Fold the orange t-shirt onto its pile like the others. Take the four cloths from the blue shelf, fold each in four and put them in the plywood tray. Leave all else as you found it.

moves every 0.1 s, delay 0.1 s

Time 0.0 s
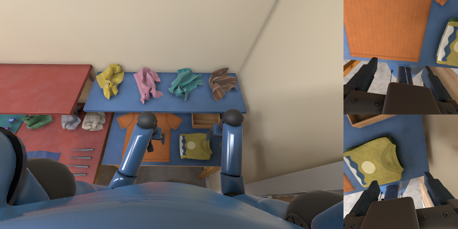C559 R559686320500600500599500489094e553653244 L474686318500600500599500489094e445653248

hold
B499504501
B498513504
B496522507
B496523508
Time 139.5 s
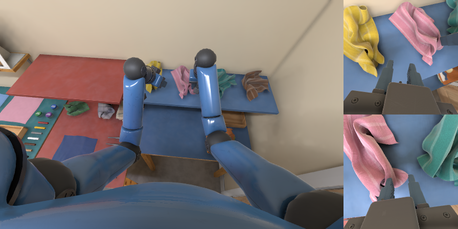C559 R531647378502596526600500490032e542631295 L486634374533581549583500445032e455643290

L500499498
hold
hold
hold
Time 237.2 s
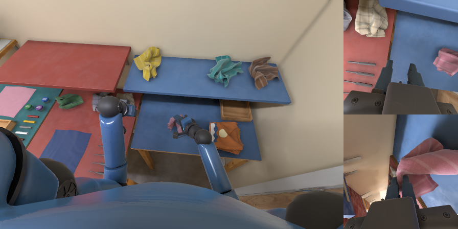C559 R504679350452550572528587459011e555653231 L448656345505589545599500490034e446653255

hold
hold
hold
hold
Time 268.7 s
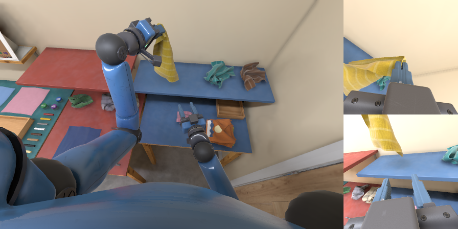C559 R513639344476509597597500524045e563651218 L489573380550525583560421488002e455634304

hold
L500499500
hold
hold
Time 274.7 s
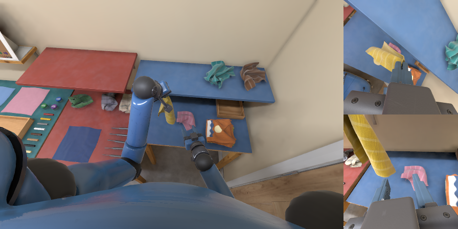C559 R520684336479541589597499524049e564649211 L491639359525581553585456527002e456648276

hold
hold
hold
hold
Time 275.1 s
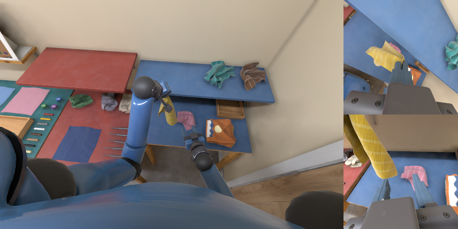C559 R520684336479541589597499524049e564649211 L491639359525581553585456527002e456648276

hold
hold
hold
hold
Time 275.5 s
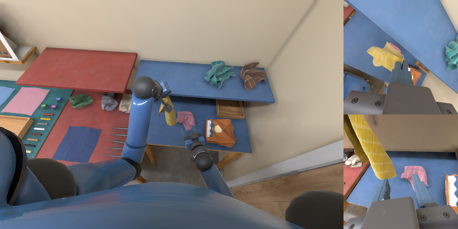C559 R520684336479541589597499524049e564649211 L491639359525581553585456527002e456648276

hold
hold
hold
hold
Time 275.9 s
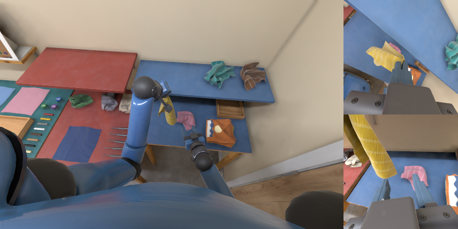C559 R520684336479541589597499524049e564649211 L491639359525581553585456527002e456648276

hold
hold
hold
hold
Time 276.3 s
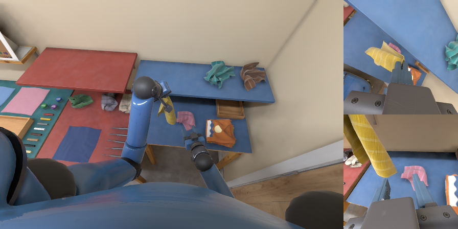C559 R520684336479541589597499524049e564649211 L491639359525581553585456527002e456648276

hold
hold
hold
hold
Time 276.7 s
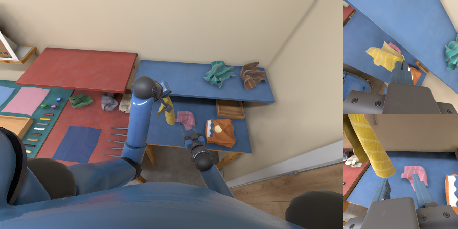C559 R520684336479541589597499524049e564649211 L491639359525581553585456527002e456648276

hold
hold
hold
hold
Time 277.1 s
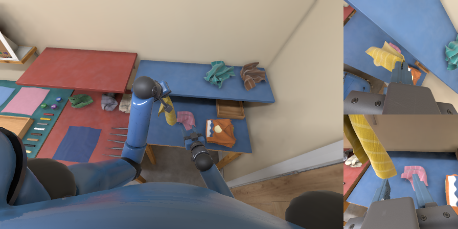C559 R520684336479541589597499524049e564649211 L491639359525581553585456527002e456648276

hold
hold
hold
hold
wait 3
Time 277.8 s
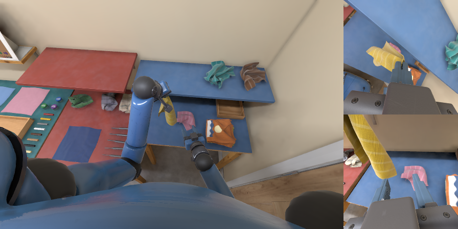C559 R520684336479541589597499524049e564649211 L491639359525581553585456527002e456648276

hold
hold
hold
hold
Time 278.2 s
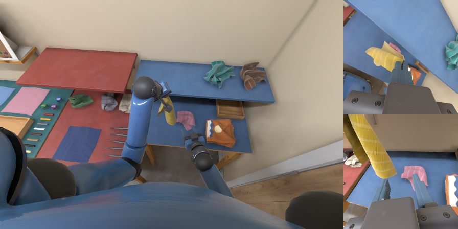C559 R520684336479541589597499524049e564649211 L491639359525581553585456527002e456648276

hold
hold
hold
hold
R498505501499501500500 L504499500499498499500
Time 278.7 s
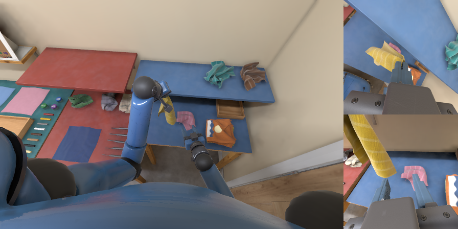C559 R520684336479541589597499524049e564649211 L491639359525581553585456527002e456648276

R496509503499502499497 L509499501498495497500
R494512506500504499500 L515499502498492496500
R493513508501506499500 L519498502498490495500
R491510509503506499500 L520497501498490494500
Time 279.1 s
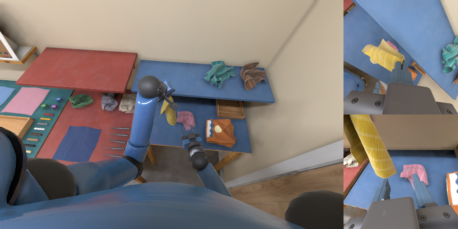C559 R518689338485541590598498518046e564650216 L497638360524581553579452538002e459647278

R489506509505505499496 L521498500497490494500
R486502509507504500500 L521498500497489494500
R482497508509504502497 L521497500498489494500
R479494507510502503500 L521497498498490494500
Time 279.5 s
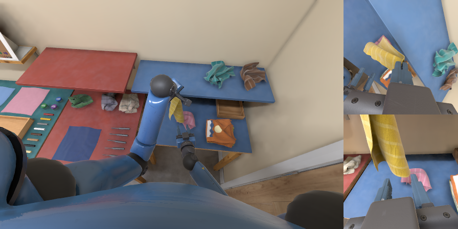C559 R513691342491533594599496511038e563651222 L505637360523581554569447550002e463646279

R478491506510500503500 L519496498498490494500
R481491503509500503500 L515497498499492496500
R486493501507499503500 L511498498499495497500
R492496500
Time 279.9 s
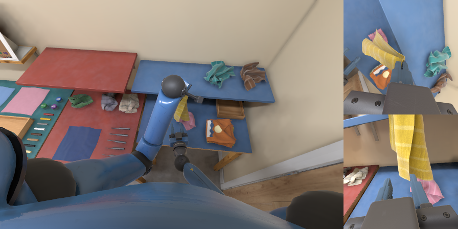C559 R503687344490518598599500510039e560653229 L513636359521581555556444560002e468645280

hold
hold
L500500500
hold
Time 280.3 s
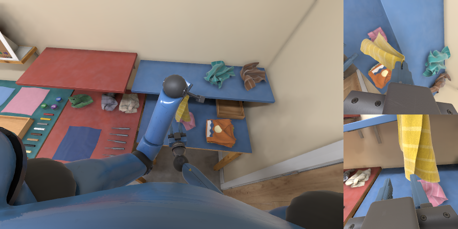C559 R503686344489517598599500511039e560653229 L513636359522581555556444561002e468645280

hold
hold
hold
hold
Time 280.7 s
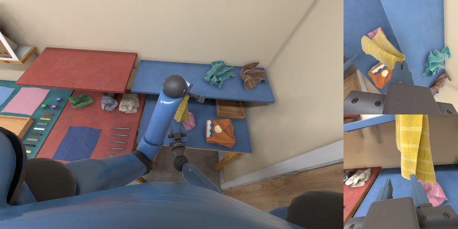C559 R503687344489518598599500511039e559653229 L514636359522581555556444561002e468645280

hold
hold
hold
hold
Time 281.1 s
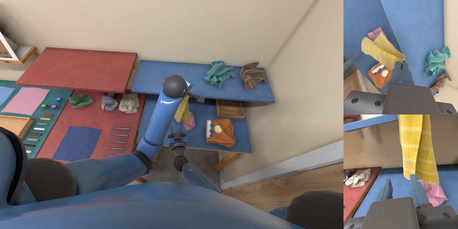C559 R503687344489518598599500511039e560653229 L514636359522581555556444561002e468645280

hold
hold
hold
hold
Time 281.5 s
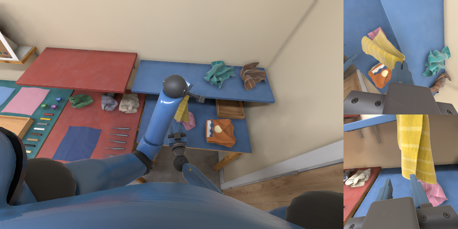C559 R503687344489518598599500511039e560653229 L514636359522581555556444561002e468645280

hold
hold
hold
hold
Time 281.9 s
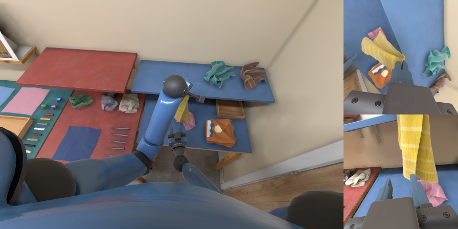C559 R503687344489518598599500511039e560653229 L514636359522581555556444561002e468645280

L499499500501503503500
L498500501502507505500
L498500501503508506500
L498500500503508506500
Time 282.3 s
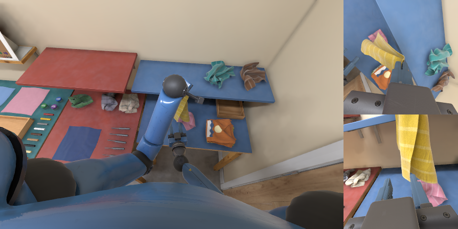C559 R503687344489518598599500511039e560653229 L513636360521581555565446554002e468645280

L498500499502509506500
L499500500502508506500
L500500500501505503500
hold
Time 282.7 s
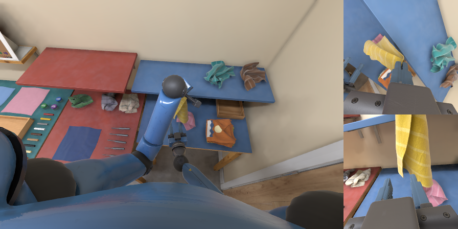C559 R503687344489518598599500511039e560653229 L512636360521581555574450545002e467645280

hold
hold
hold
hold
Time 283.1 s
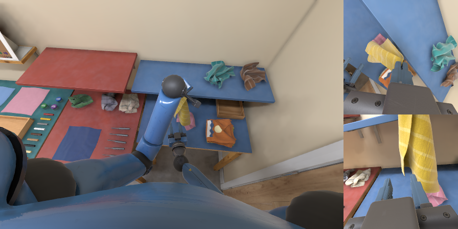C559 R503687344489518598599500511039e560653229 L512636359521581555574450545002e467645280

hold
hold
hold
hold
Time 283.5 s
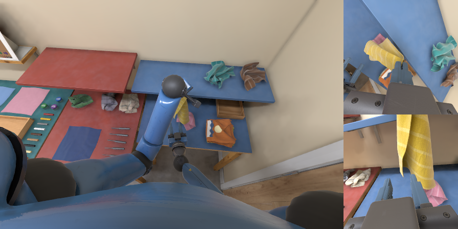C559 R503687344489518598599500511039e560653229 L512636359521581555574450545002e467645280

hold
hold
hold
hold
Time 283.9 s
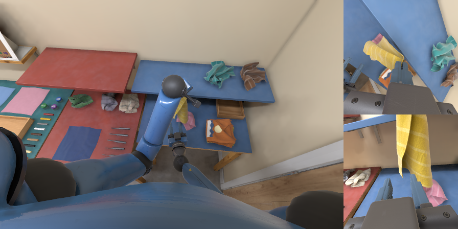C559 R503687344489518598599500511039e560653229 L512636359521581555574450545002e467645280

hold
hold
hold
hold
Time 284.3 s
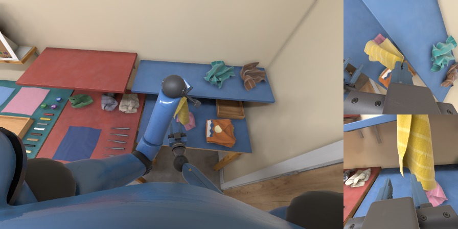C559 R503687344489518598599500511039e560653229 L512636359521581555574450545002e467645280

hold
hold
hold
hold
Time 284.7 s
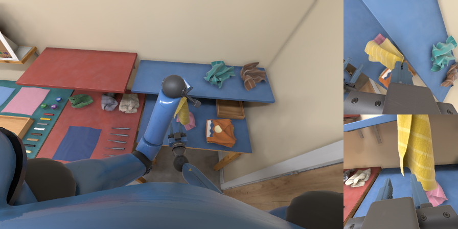C559 R503687344489518598599500511039e560653229 L512636359521581555574450545002e467645280

hold
hold
hold
hold
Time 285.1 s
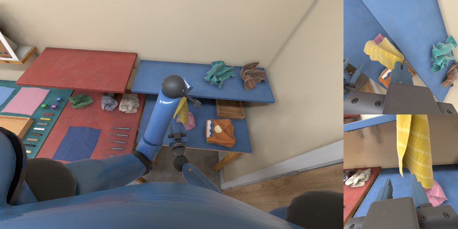C559 R503687344489518598599500511039e560653229 L512636359521581555574450545002e467645280

hold
hold
hold
hold
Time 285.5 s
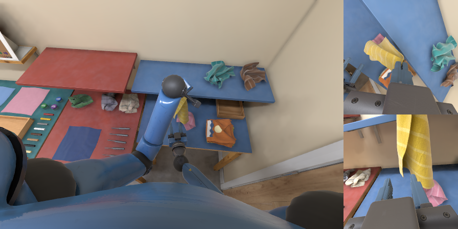C559 R503687344489518598599500511039e560653229 L512636359521581555574450545002e467645280

hold
hold
hold
hold
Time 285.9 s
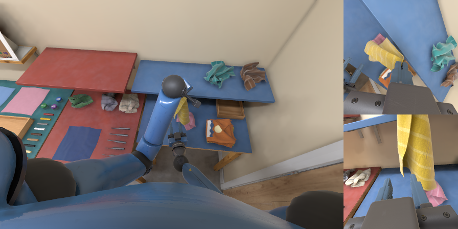C559 R503687344489518598599500511039e560653229 L512636359521581555574450545002e467645280

hold
hold
R500503509500499500495
R500505517500498500490
R500506519500498500500
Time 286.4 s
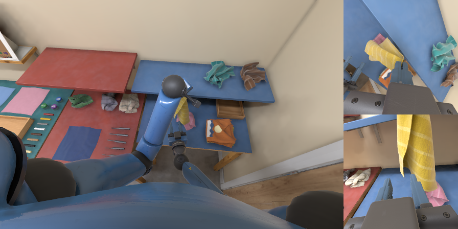C559 R503687347488517598599500512039e559653230 L512636360521581555574450545002e467645280

R500505517
R499503516500499500500
R498503514
R498503514
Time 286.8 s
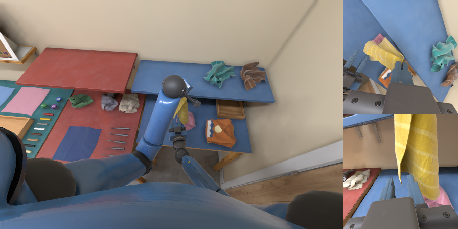C559 R502690355486517598599500514029e554653236 L512636359521581555574450545002e467645280

R498502514
R498502513
R498502511
R499501508
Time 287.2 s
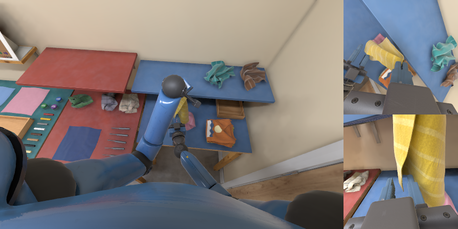C559 R501691361486517598599500514029e550653241 L512636359521581555574450545002e467645280

R499501505
hold
hold
R501500500500500500491
R500500500
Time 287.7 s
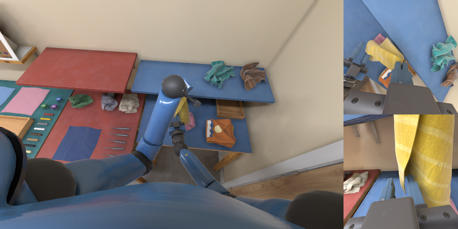C559 R501691363486517598599500514029e550653242 L512636360521581555574450545002e467645280

hold
hold
hold
hold
R500499500500500500490
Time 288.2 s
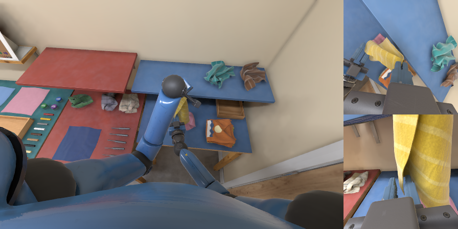C559 R501691363486517598599500514020e550653242 L512636359521581555574450545002e467645280

hold
hold
R500500499500500500495
R500500499500500500495
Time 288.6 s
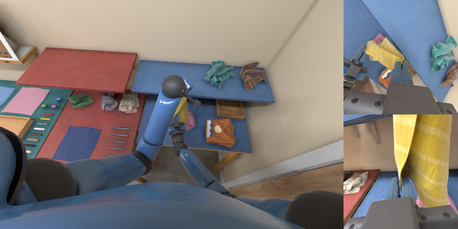C559 R501691363486517598599500514006e550653242 L512636359521581555574450545002e467645280

hold
hold
hold
hold
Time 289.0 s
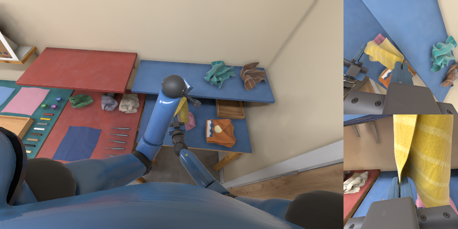C559 R501691362486517598599500514006e550653242 L512636359521581555574450545002e467645280

hold
hold
hold
hold
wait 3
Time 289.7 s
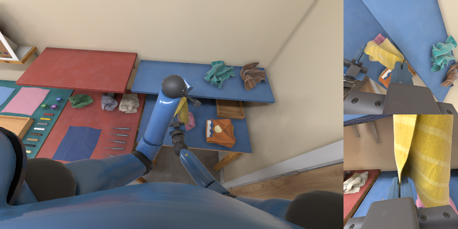C559 R501691362486517598599500514006e550653242 L512636359521581555574450545002e467645280

hold
hold
hold
hold
